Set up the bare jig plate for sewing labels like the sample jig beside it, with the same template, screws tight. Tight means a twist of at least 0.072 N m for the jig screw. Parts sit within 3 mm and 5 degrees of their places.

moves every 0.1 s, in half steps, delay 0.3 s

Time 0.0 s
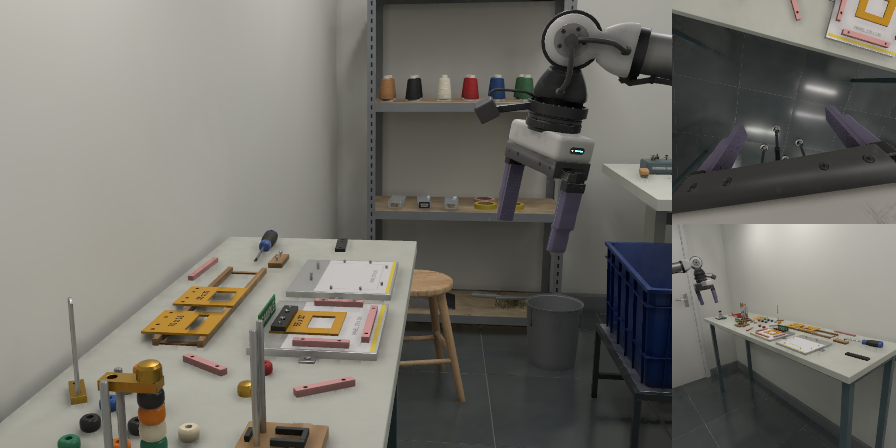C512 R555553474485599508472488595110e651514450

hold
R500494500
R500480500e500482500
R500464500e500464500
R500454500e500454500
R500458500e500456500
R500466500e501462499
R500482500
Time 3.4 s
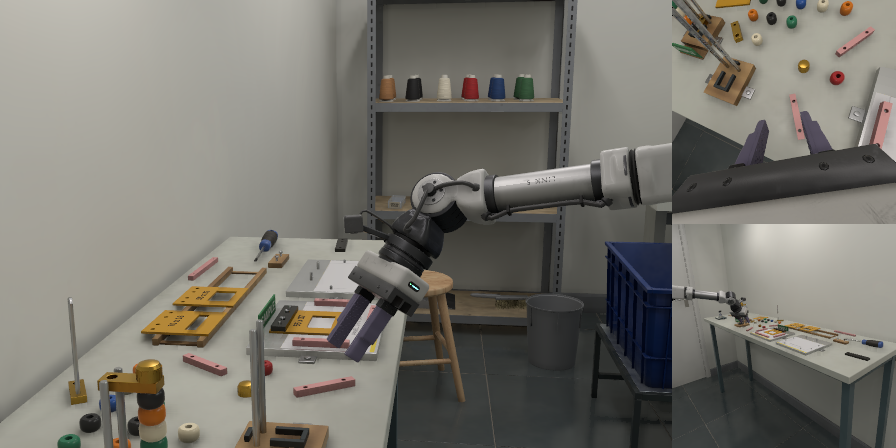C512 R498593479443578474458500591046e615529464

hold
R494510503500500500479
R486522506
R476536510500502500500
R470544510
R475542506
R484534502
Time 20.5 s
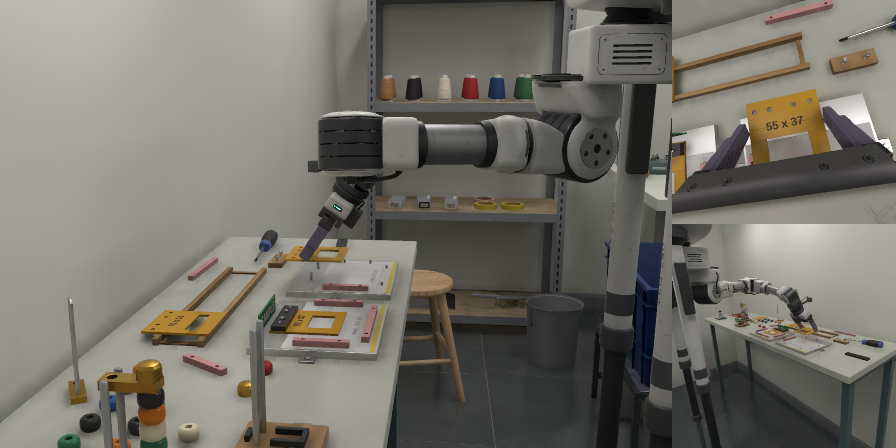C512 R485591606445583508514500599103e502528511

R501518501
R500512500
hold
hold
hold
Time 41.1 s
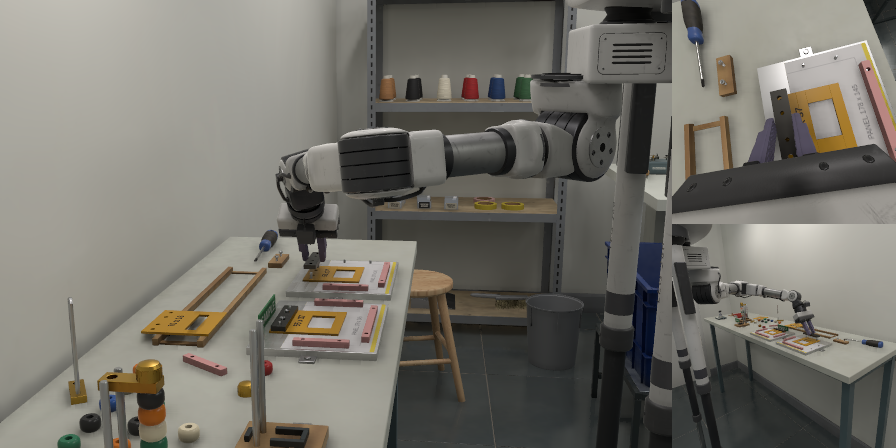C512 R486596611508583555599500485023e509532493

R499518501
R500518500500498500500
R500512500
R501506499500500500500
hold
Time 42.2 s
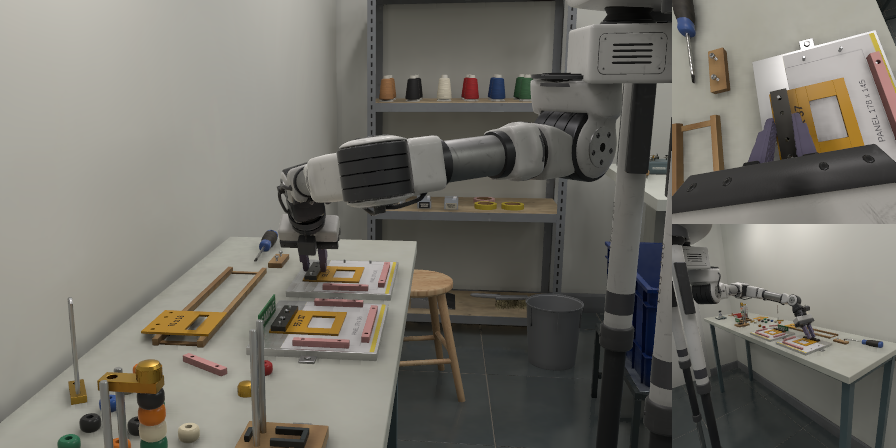C512 R486601611508583556599500486023e509535494

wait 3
R500490500500500500494
R497478503497496500500
R483468523486482500500
R467466546475462500500
R452472564462442496500
R442480572452430492500
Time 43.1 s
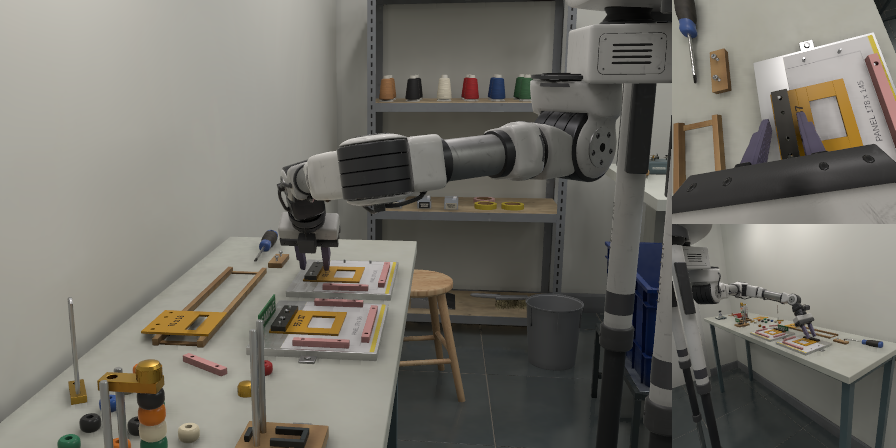C512 R486599611507583555599500487031e509534494

R439486577449424487500
R441488576453424482500
R450494566464438482500
R461500552476456485500
R476510527487476490500
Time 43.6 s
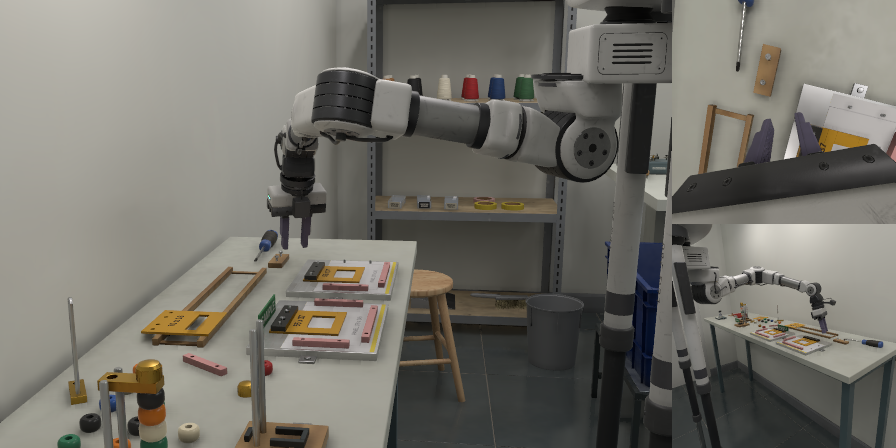C512 R473593627493597521592499538030e500513529

R490518510
R497516500
R500512500
hold
R500504500
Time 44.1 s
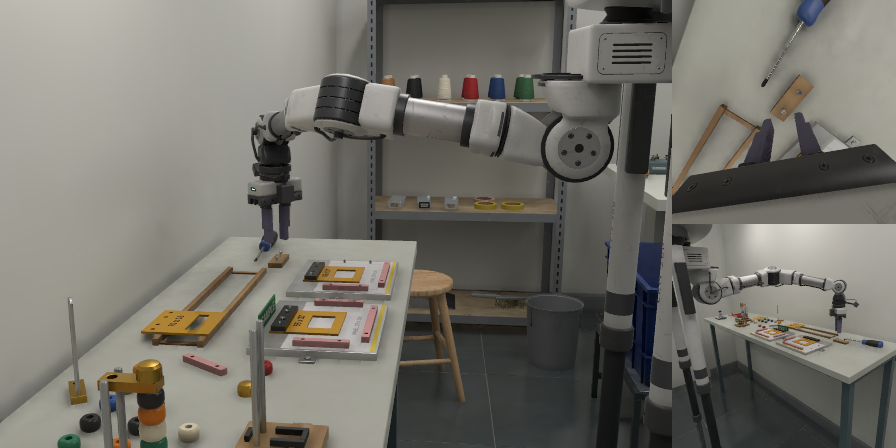C512 R465594638500600500574500568030e501517557

hold
hold
hold
R500510500500500500489
R500520500
R499528499
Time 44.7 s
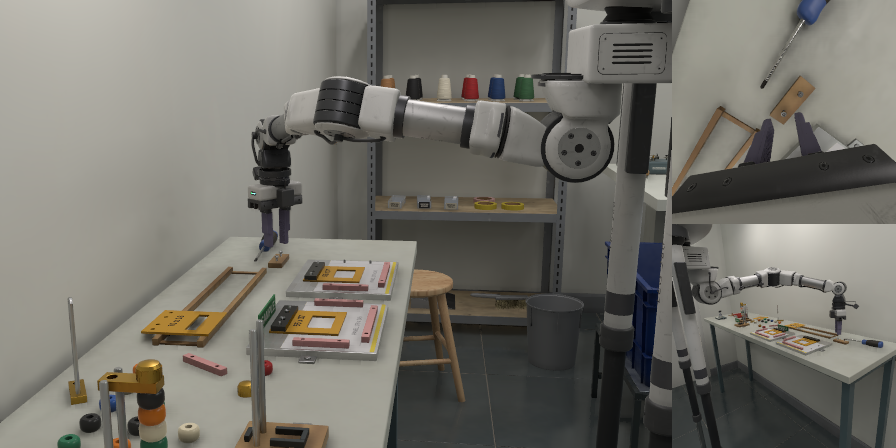C512 R465595638500600500574500567030e500518557

R499528499
R500522500
R500514500
R500506500
hold
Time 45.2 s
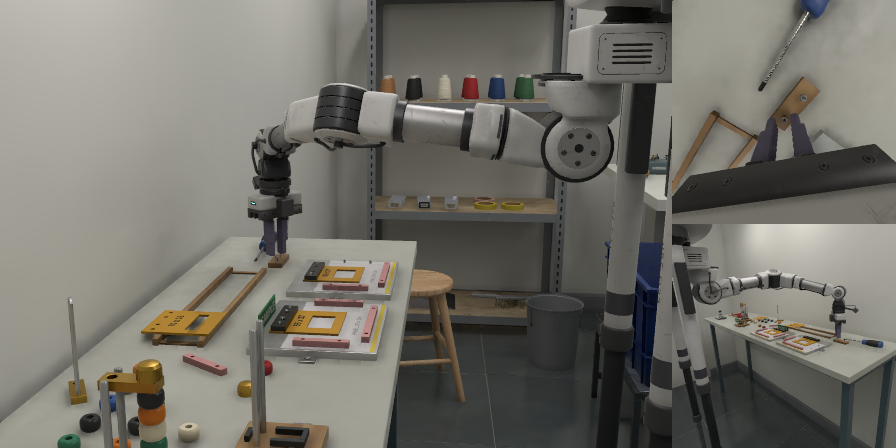C512 R465601638500600500574500567019e500521557

R500500500
hold
hold
hold
hold
R500500500500500500481
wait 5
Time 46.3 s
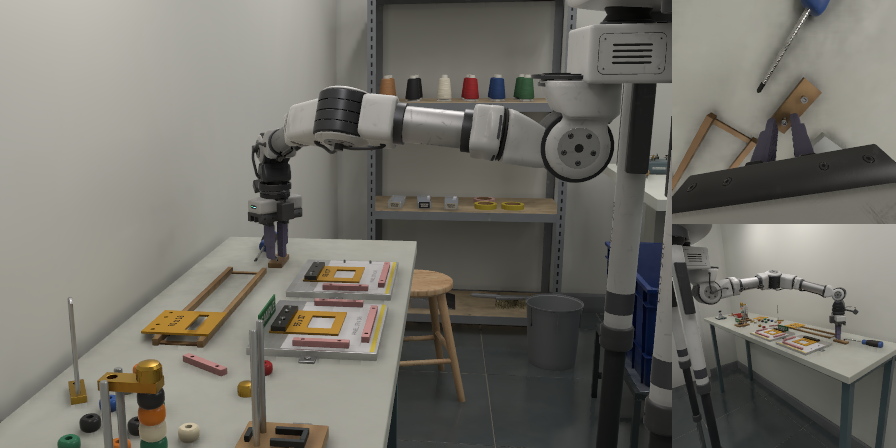C512 R465602638500600500574500567017e500522557

R500494500
R500482500
R506468491500486500500
R515456476500464500500
R523456461500436500500
R529468453500414500500
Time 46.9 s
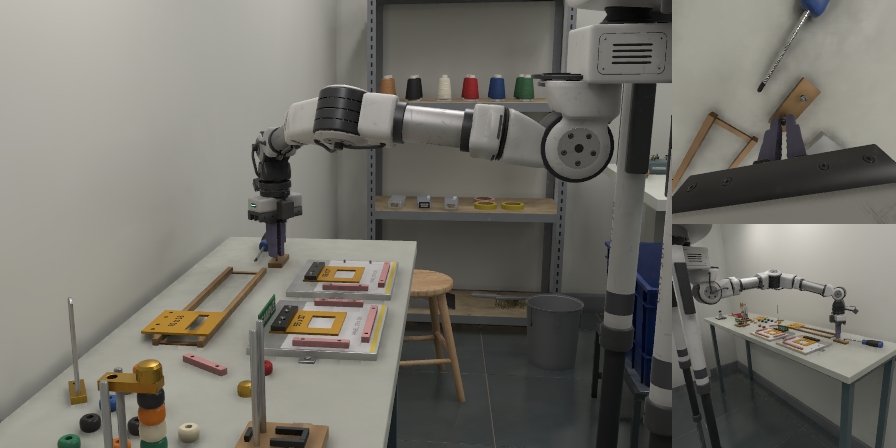C512 R465601638500600500574500567008e500521557

R533482449500400497500
R533490449500394497500
R532492447499394499500
R532494447499394499500e508470449
R533496449500394500500e502494441
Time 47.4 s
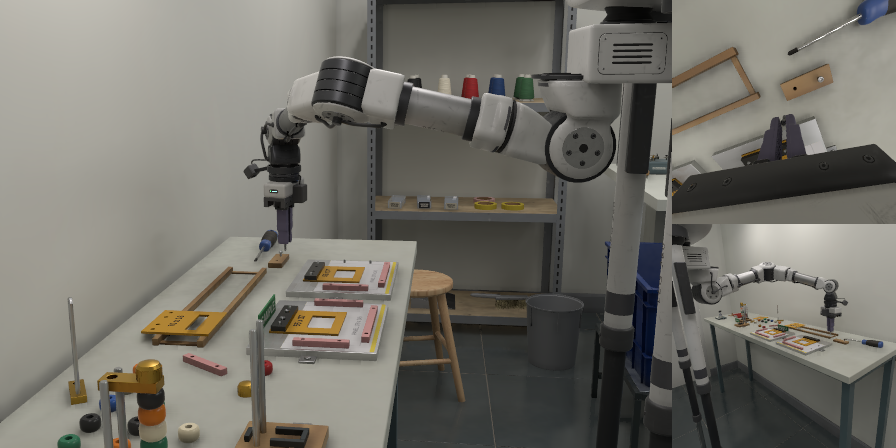C512 R471592629499600500522500598008e500510545

R533500449500394500500e503498439
R533502446501398499500e505502441
R533504446501404499500e509496442
R529510456499428499500e508492460
R517516474499464499500
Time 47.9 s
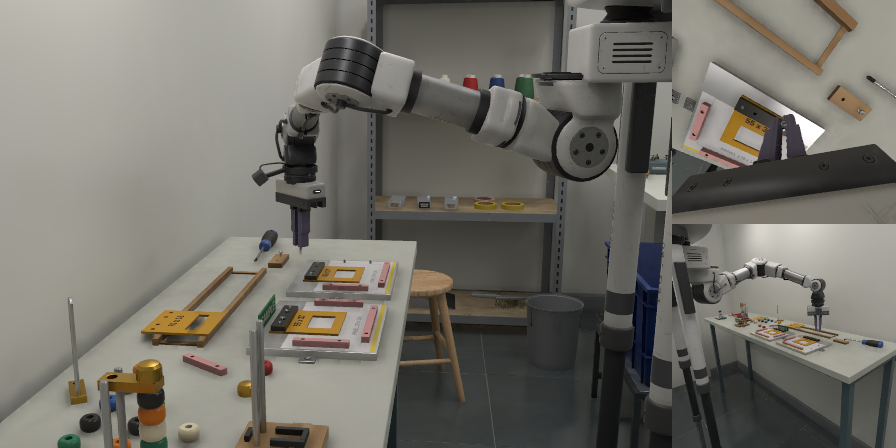C512 R480591615499600500432500573008e502503531

R506518491
R500516497500498500500
R500508500
R500504500
hold
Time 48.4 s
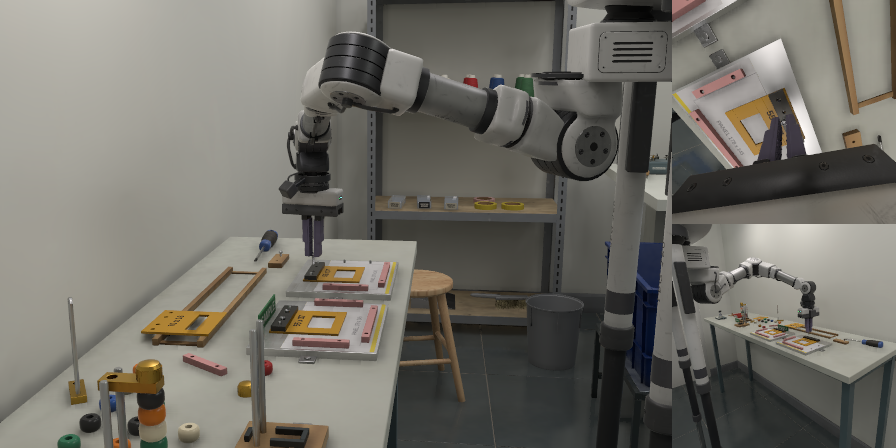C512 R485593606500600500405500530008e504503522

hold
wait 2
R500502500
R500504500
R500506500
R500508500
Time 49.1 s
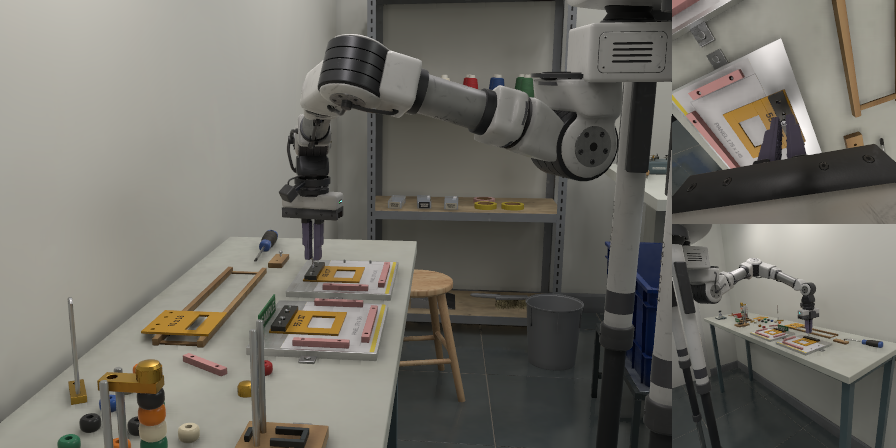C512 R485595605500600500405500530008e503503522

R500508500
R500508500
R500506500
R500506500
hold
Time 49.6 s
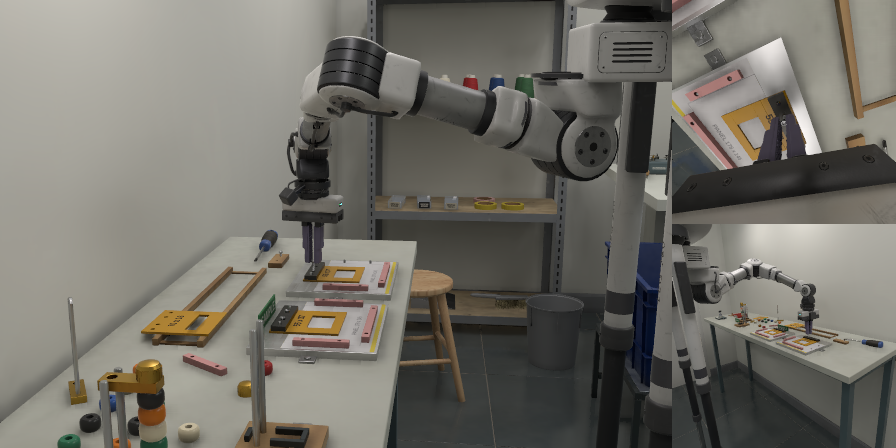C512 R485596605500600500405500530008e503504522

hold
hold
R500502500
R500506500
R500510500
R500512500
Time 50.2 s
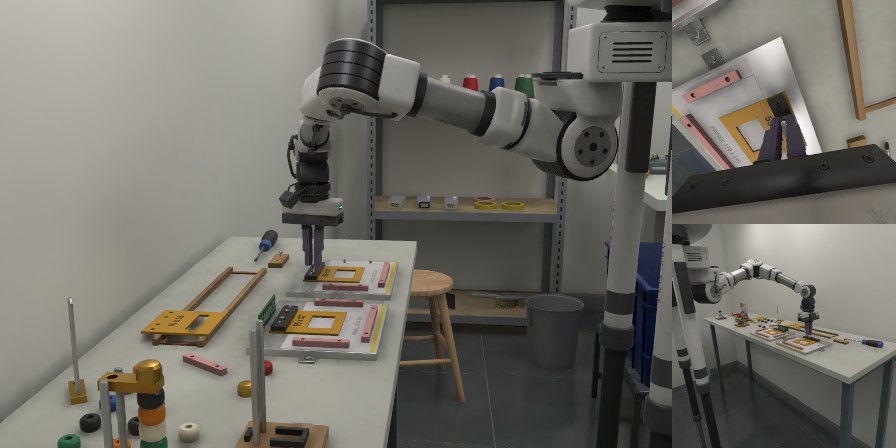C512 R485598605500600500405500530008e503505523

R500510500
R500508500500508500500
R501506499499546499500
R501506499499586499500
R501506499500606500500
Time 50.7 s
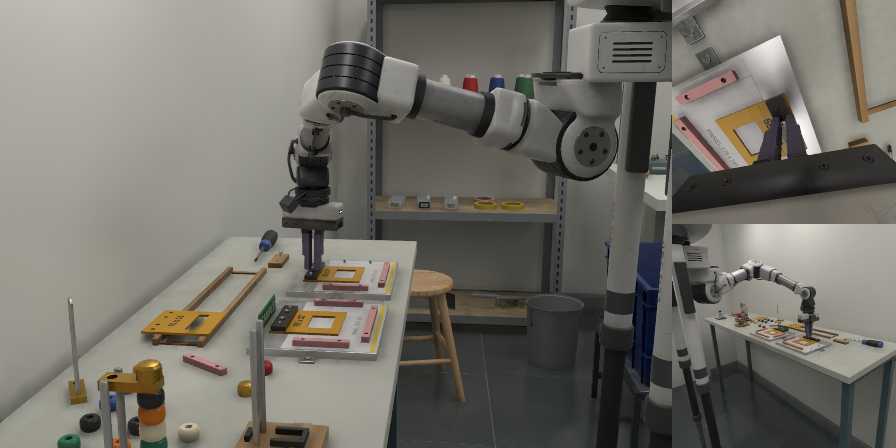C512 R485600605499600500405499530008e502506523

R501506499500612500500
R501506499499612499500
R501504499499612499500
R501504499500612500500
R501504499500612500500
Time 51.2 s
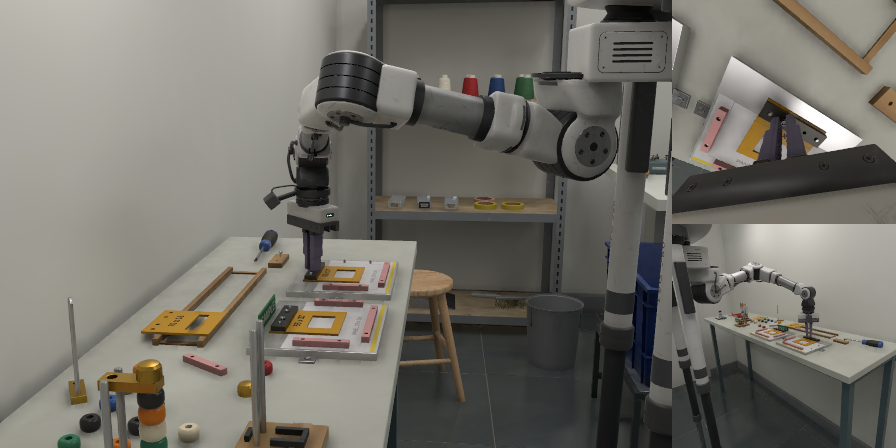C512 R485600606499600500448499585008e502509521

R503504497500612500500
R503504497497612500500
R503504497497614500500
R503504497499614499500
R503504497499612499500
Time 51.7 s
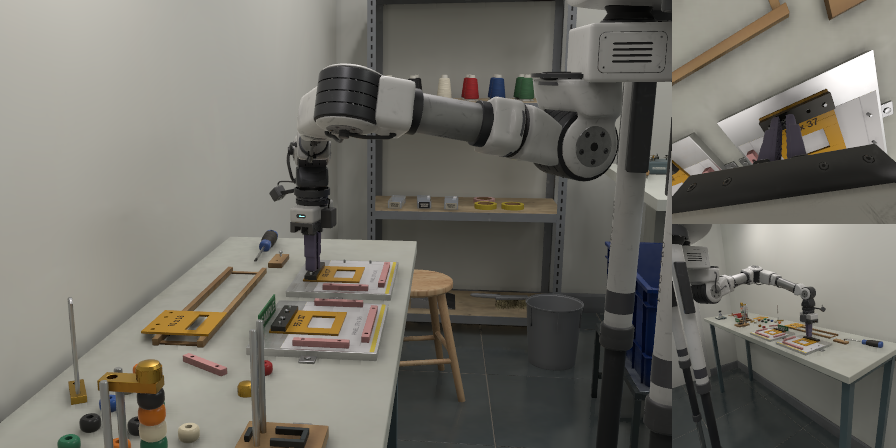C512 R485600606500600501544499590008e501513520

R503504497499612499500
R503504497499612499500
R503504497499612499500
R500504497499612501500
R500504497499612501500
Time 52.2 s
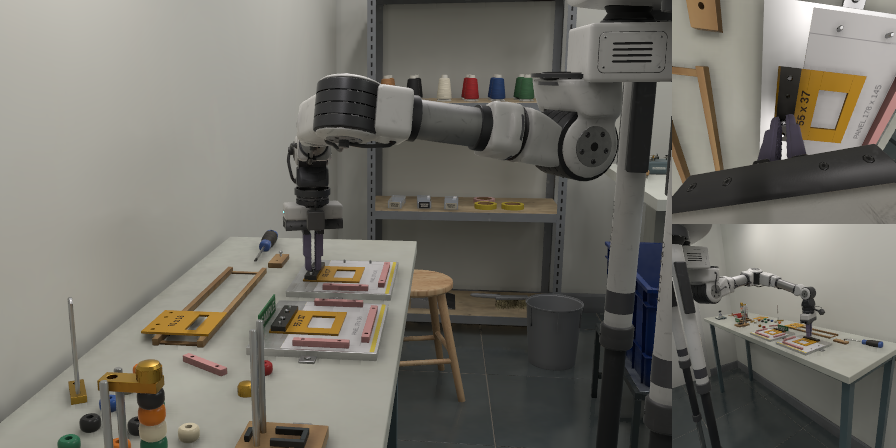C512 R485600606500600500600500509008e501517519

R500504497499612499500
R500504497499612499500
R500504497499612501500
R500504497499614501500
R500504497497614500500
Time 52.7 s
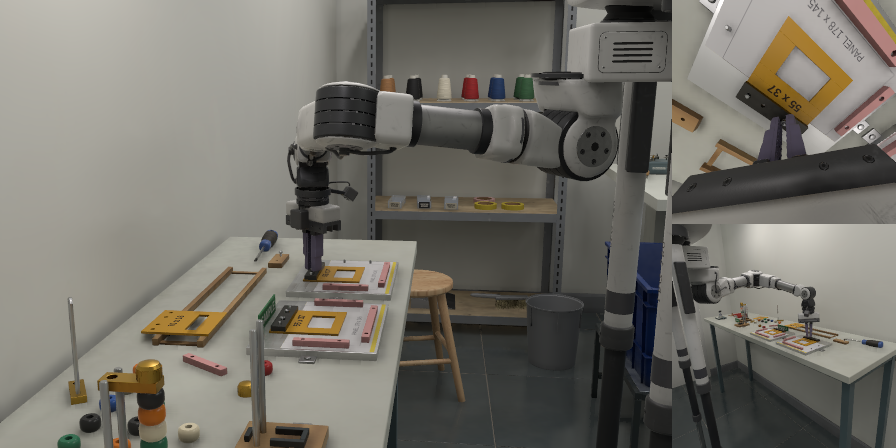C512 R485600606500600500561500420008e501519518

R500504497499612499500
R500504497500612500500
R501504499499612501500
R501504499499612501500
R501504499497606500500
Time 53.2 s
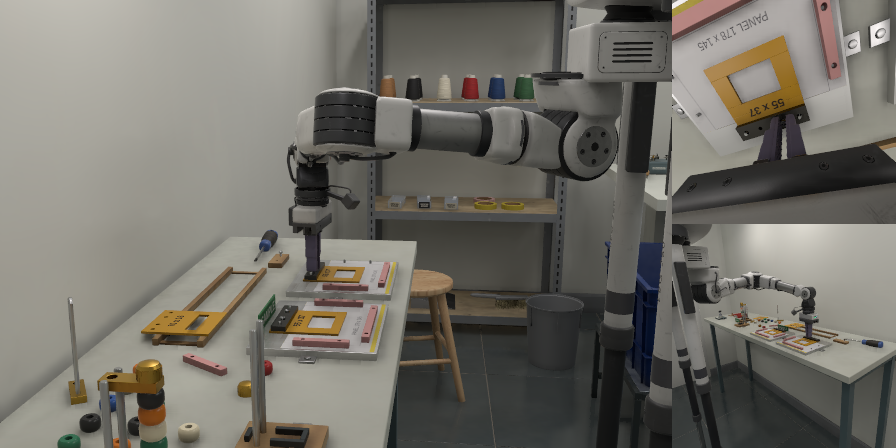C512 R485600606500600500464500407008e500521518

R501504499499568499500
hold
hold
R501504499500502500500
hold
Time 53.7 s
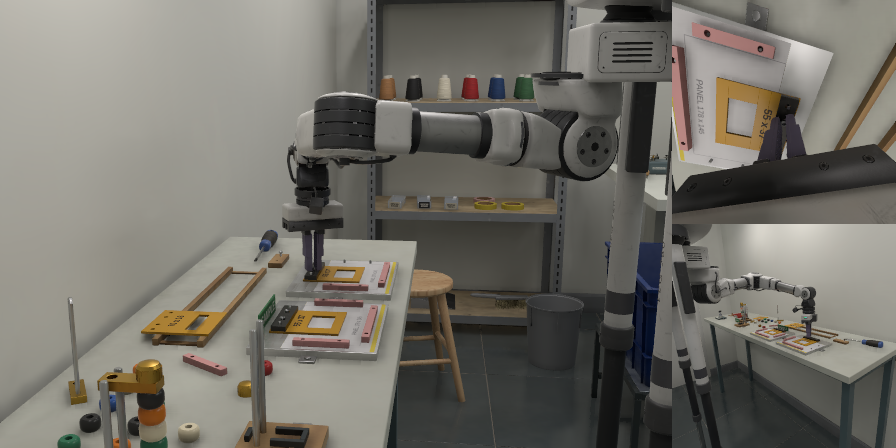C512 R485600605500600500405500469008e500522518

R501504499500500500510
R501504499499500499505
hold
hold
R500502500500492500500
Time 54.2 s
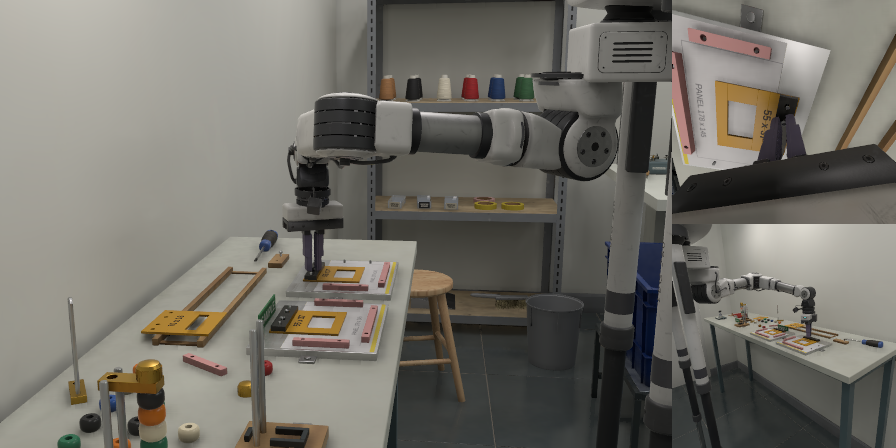C512 R485600605499600500404500471008e500522517

R500500500500454500500
R500498500500412500500
R500498500500390500500
R500500500500386500500
R500500500500386500500
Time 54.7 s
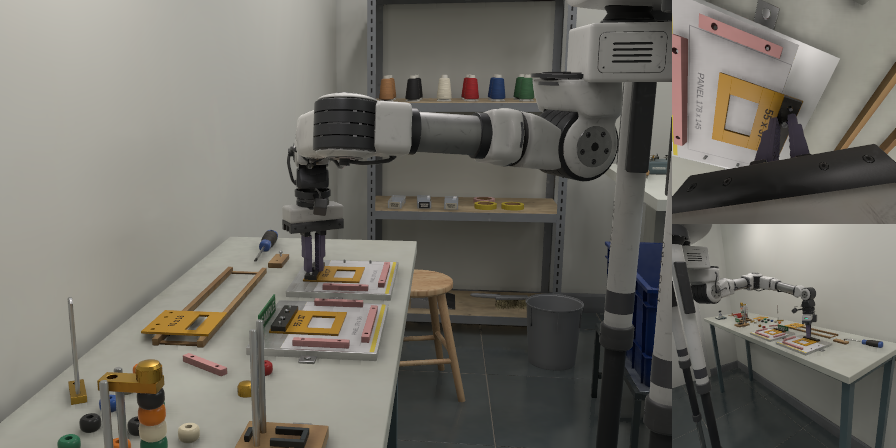C512 R486601605500600500413500451013e500522518

R508500497501386499500
R516500498501384496500
R508498500500384497500e500500500
R500500500500384497500
R499502499501384499500
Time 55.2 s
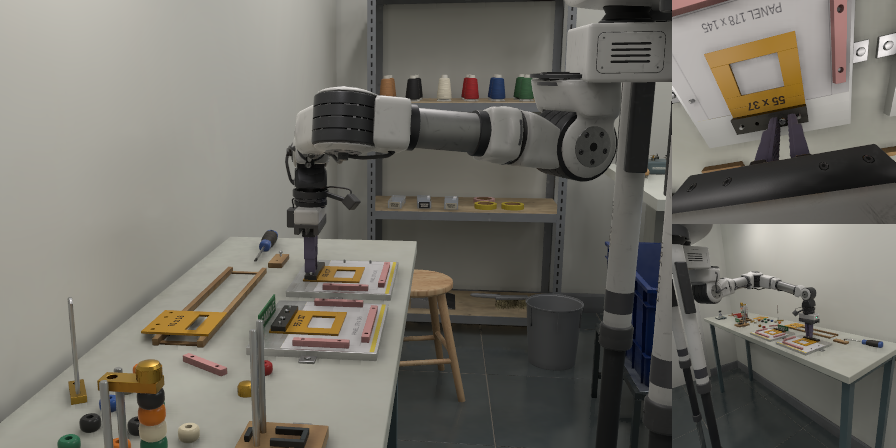C512 R485601605499600500498500400013e500520518

R499498499500386500500
R501498499500386500500
R500500500500386500500
R500500500500386500500
R500500500500386500500
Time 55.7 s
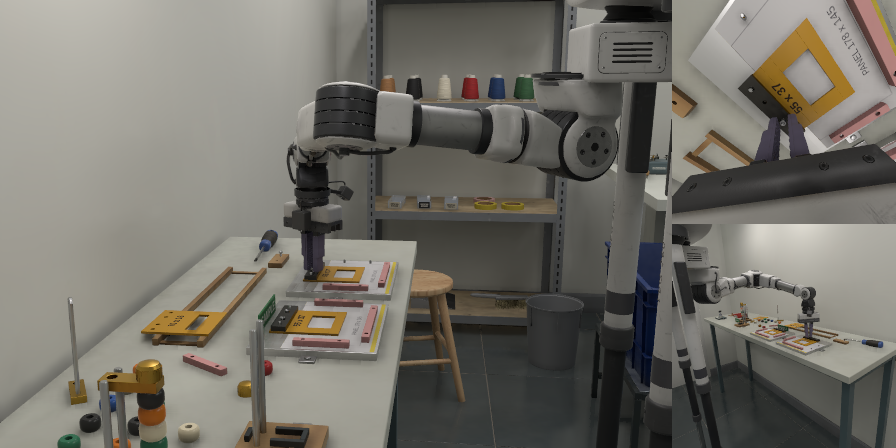C512 R485600605500600500586500448013e501519518

R500500500501386499500
R500500500501384499500
R500498500500384500500
R501498501500386500500
R501500501500386500500
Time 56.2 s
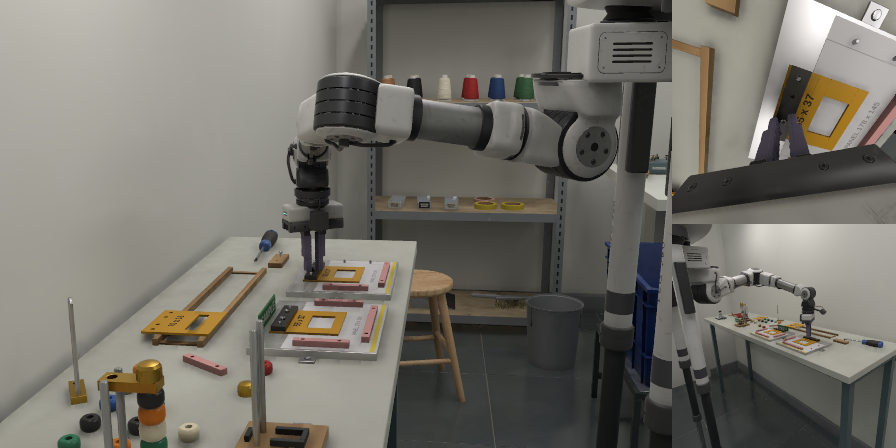C512 R485600605500600500588499548013e501516519

R510500498500386497500
R516500498500386497500
R508498500499384499500
R500500500500384497500
R499500499501386499500
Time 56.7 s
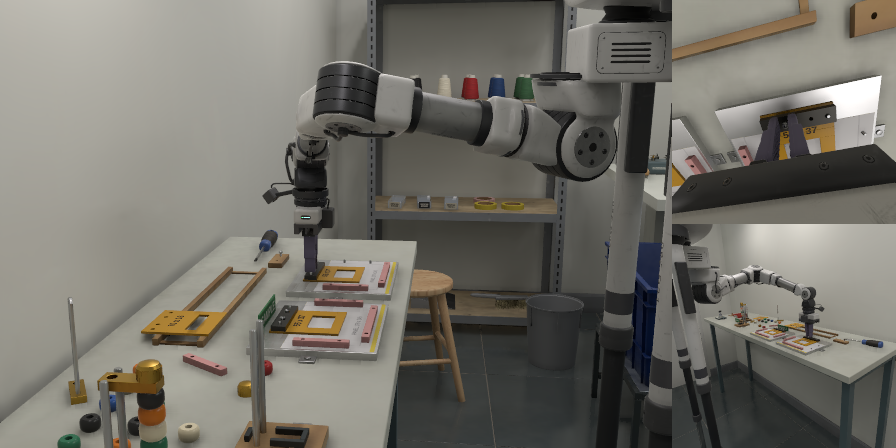C512 R485600605500600501503499600013e501512520

R499498499500386500500
R501498501500386500500
R501500501500392500500e503486508
R500500500500432500500
R500500500500474500500
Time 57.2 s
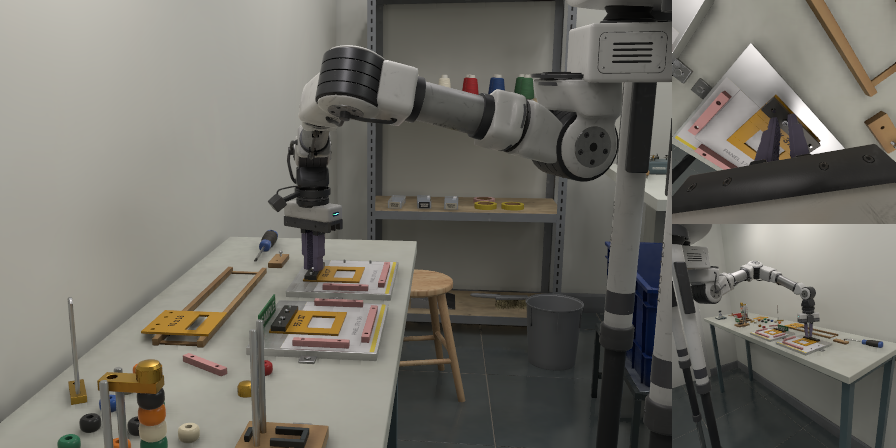C512 R485600605500600500415500552013e502507522

hold
hold
R500500500500500500487
hold
hold
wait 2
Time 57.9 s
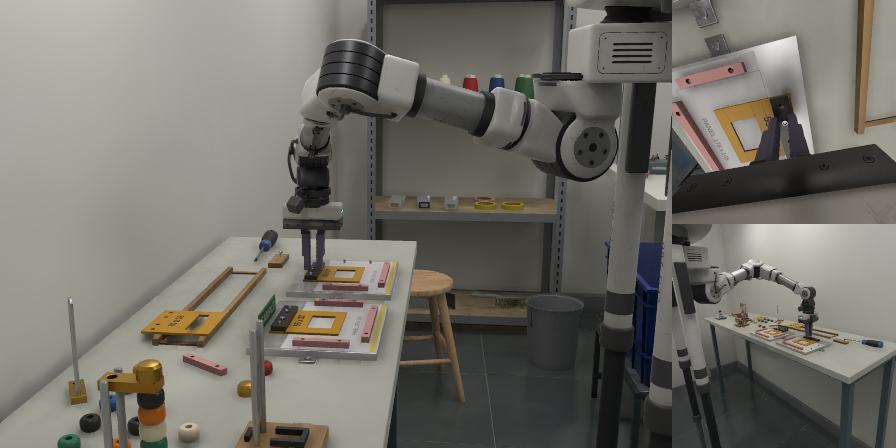C512 R485600605500600500401500514013e503505524

hold
R503500500501508499500
R503500500500548500500
R503500500499590499500
R503500500499610499500
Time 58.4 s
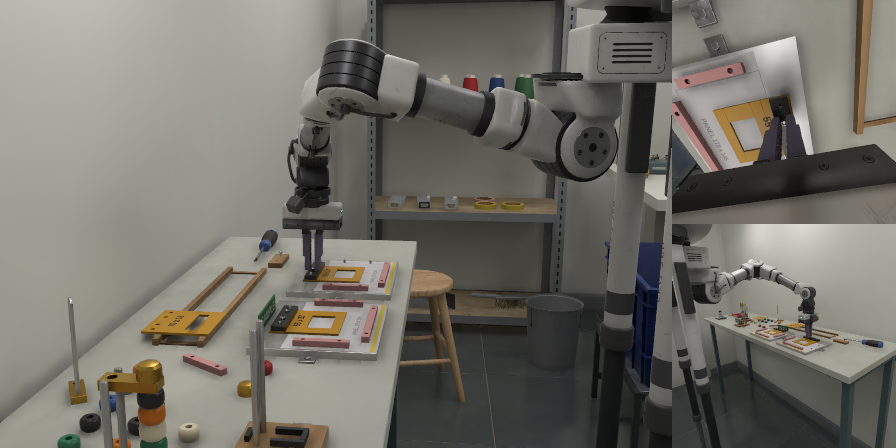C512 R485600605499600500401499514008e503505524

R503500500500614500500
R503500500500616500500
R503500500499616499500
R503500500499616499500
R504500499500616500500
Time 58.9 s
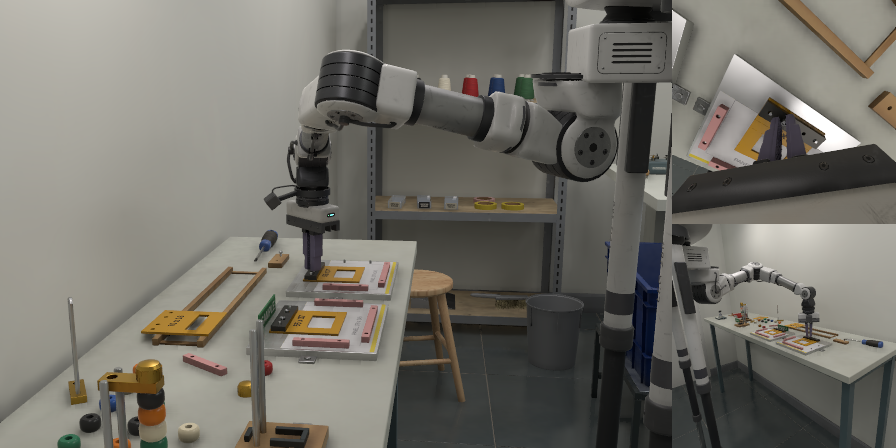C512 R485600605499600500444499583008e502509522

R503500497500616500500
R503500497499616499500
R503500497499616499500
R503500497499616499500
R503500497497616500500
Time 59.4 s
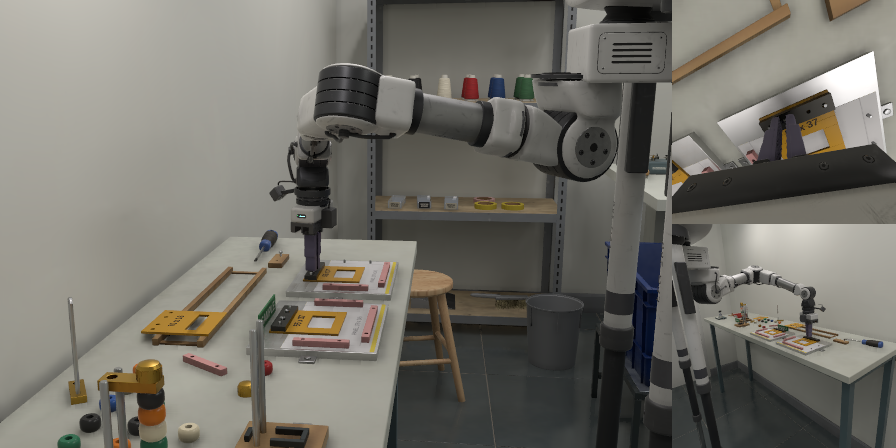C512 R485600606499600501544500590008e501513520

R503500497497616500500
R503500497497616500500
R501500496499616499500
R501500496499616499500
R500500497500616500500
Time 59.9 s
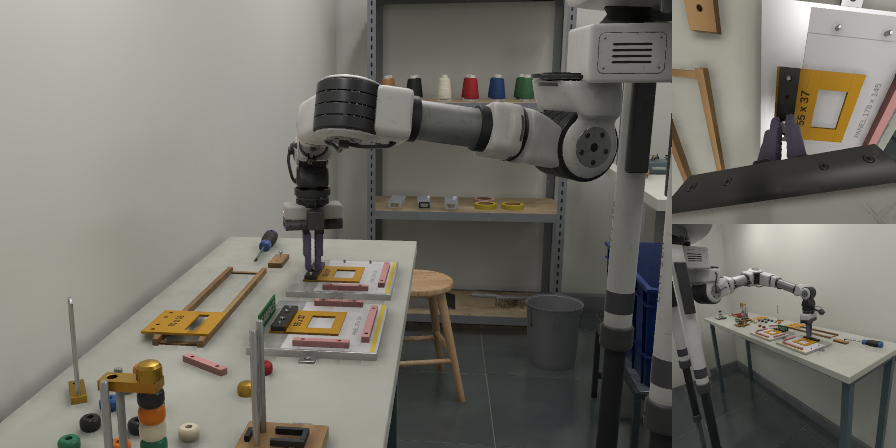C512 R485600606500600500600500507008e501516519

R500500497499616501500
R500500497499614501500
R500500497497614500500
R500500497497614500500
R500500497499614501500
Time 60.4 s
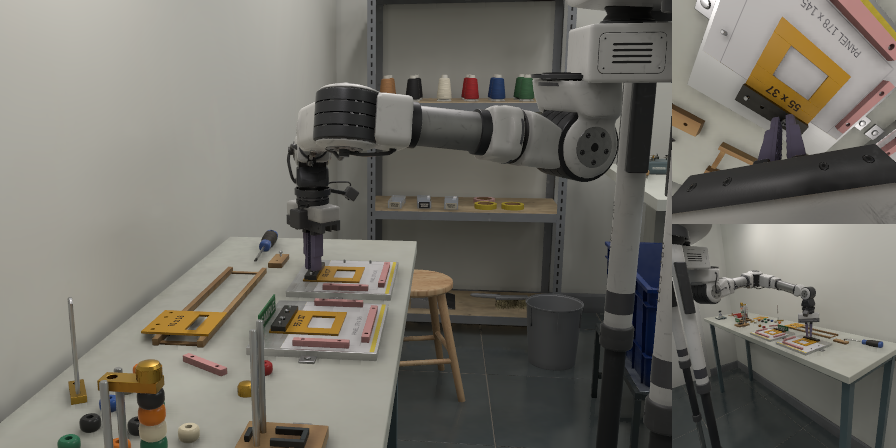C512 R485600606500600501556501417008e501519518

R500500497500614500500
R500500497499614499500
R500500497497614500500
R500500500499616501500
R500500500499608501500
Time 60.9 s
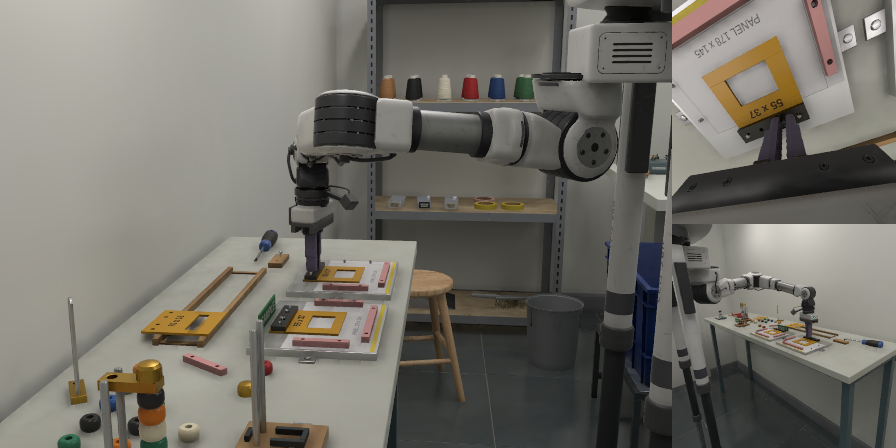C512 R485600606500600501457501410008e501521518

R500500500500568500500
R501500499500526500500
hold
hold
R500500500500500500510
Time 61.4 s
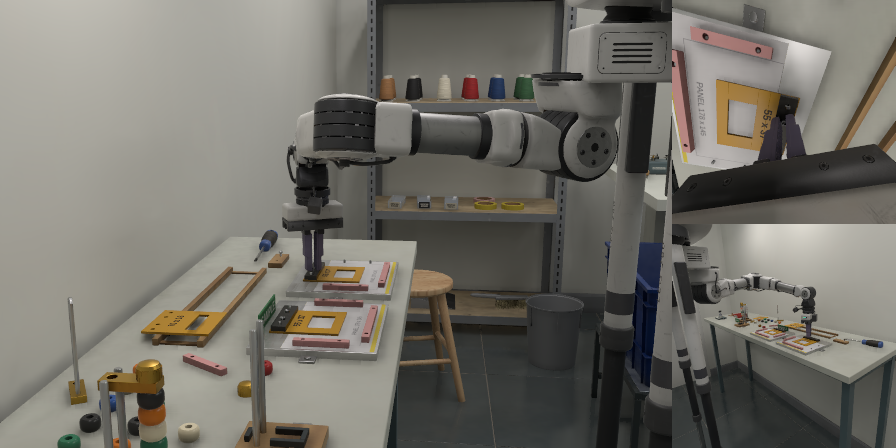C512 R485600605500600500404500471008e500523517

R500500500500500500505
hold
hold
R500500500500490500500
R500500500500452500500
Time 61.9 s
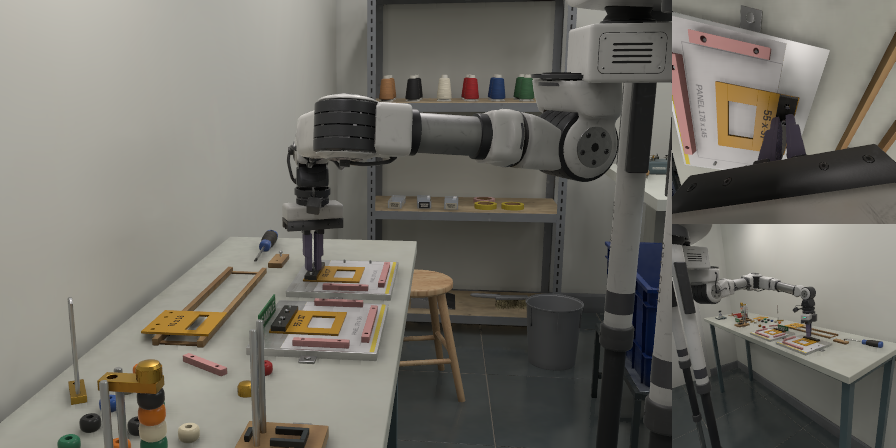C512 R485600605500600500404500472009e500523517

R500500500500412500500
R500500500500390500500
R500500500501386499500
R500500500501386499500
R501500499500386500500
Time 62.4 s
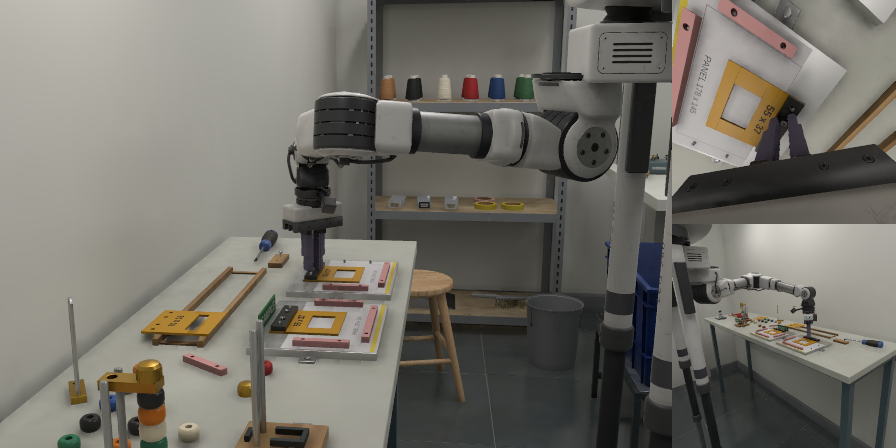C512 R485600605500600500425500434013e500522517

R500500500500386500500
R500500500501386499500
R500500500501386499500
R500500500500386500500
R500500500500386500500e500498500
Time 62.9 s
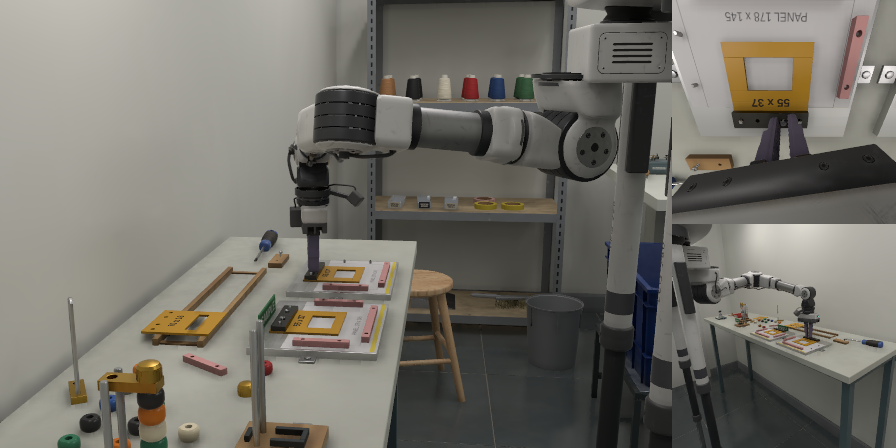C512 R485600605500600500519500402013e501520518

R500500500500384500500
R500500500501384499500
R500500500500386500500
R500500500500386500500
R500500500500386500500
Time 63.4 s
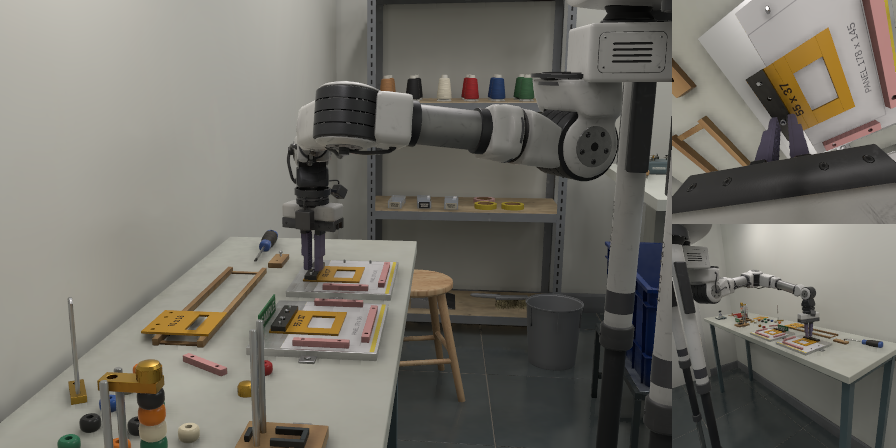C512 R485600605500600500595500468013e501519518

R500500500500386500500
R500500500500386500500
R500500500501386501500
R500500500501386501500
R500500500500386500500
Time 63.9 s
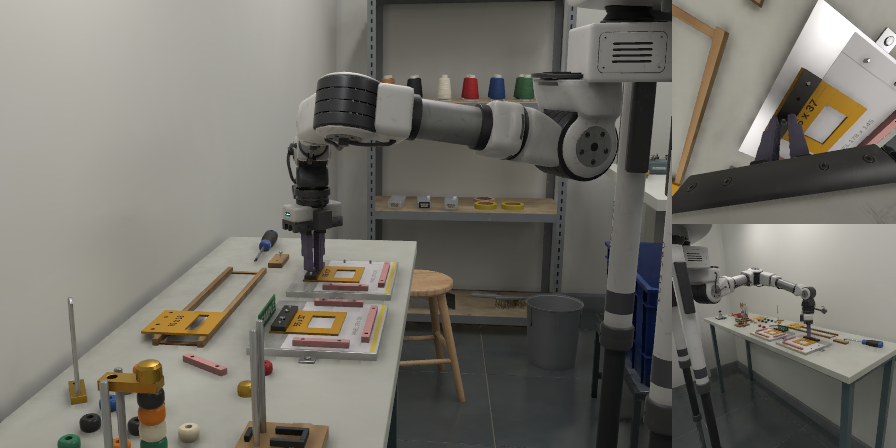C512 R485600605500600500576500565013e501516519

R501500501501386499500
R500500500501384499500
R500500500500384500500
R500500500500386500500
R500500500500386500500
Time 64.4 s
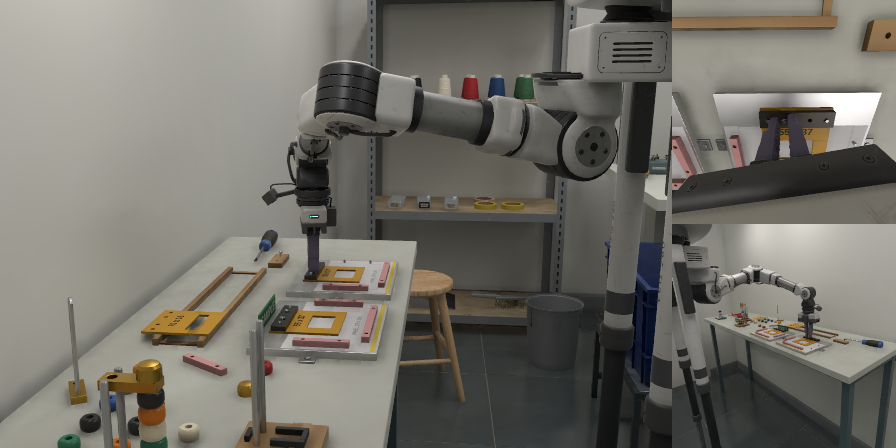C512 R485600606500600500482500598013e501512521

R500500497500386500500
R500500500500394500500
R501498501500432500500
R500500500500474500500
hold
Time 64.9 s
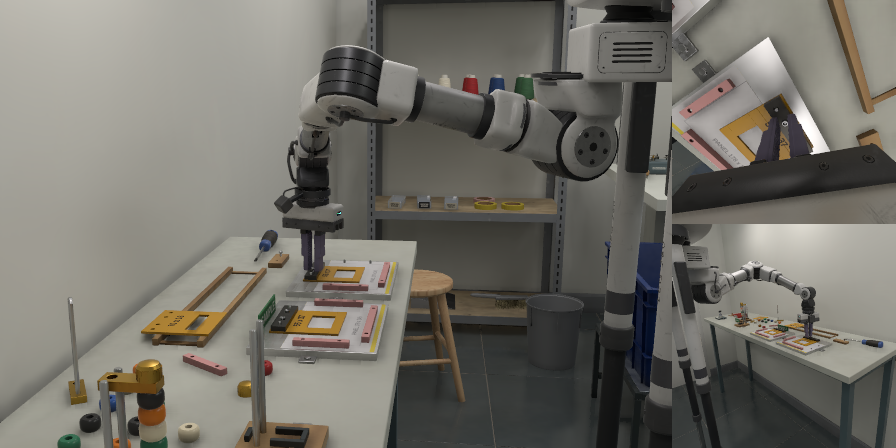C512 R485600605500600500406500534013e502507522

hold
R500500500500500500487
hold
hold
hold
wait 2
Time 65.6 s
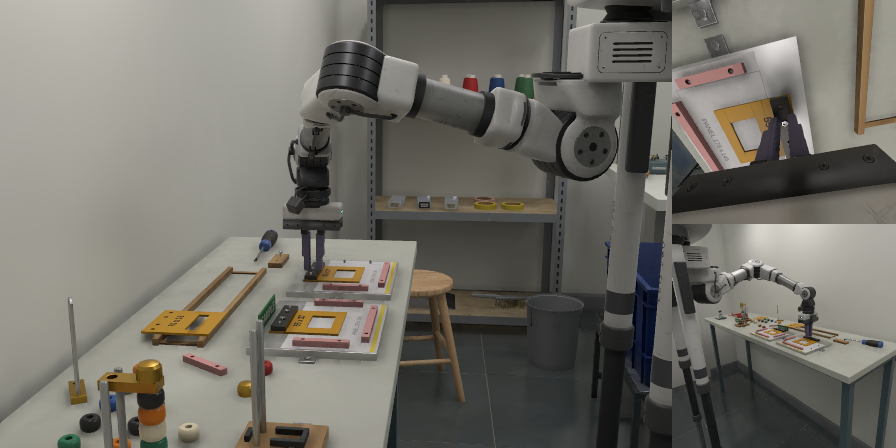C512 R485600605500600500401500514013e503506523

R501500501500508500500
R501500501500546500500
R501500501499588499500
R503500500499610499500
R503500500500616500500
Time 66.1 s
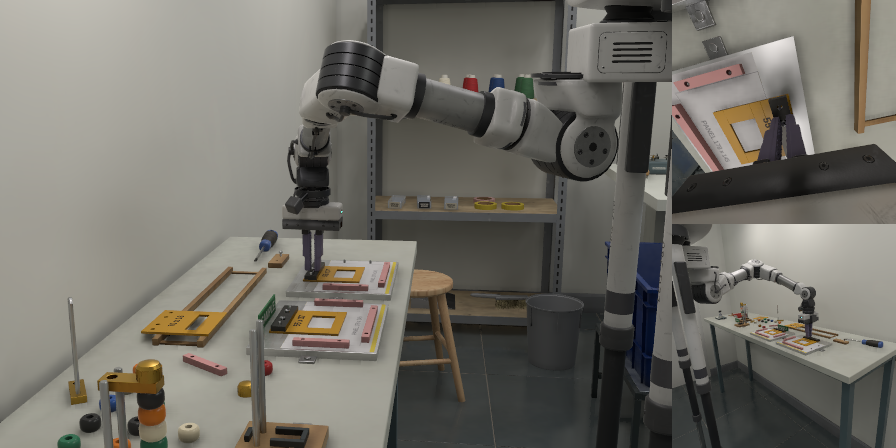C512 R485600605499600500402499520008e503506523

R503500500501616499500
R503500500499616499500
R503500500499616499500
R504500499499616499500
R504500499499616499500
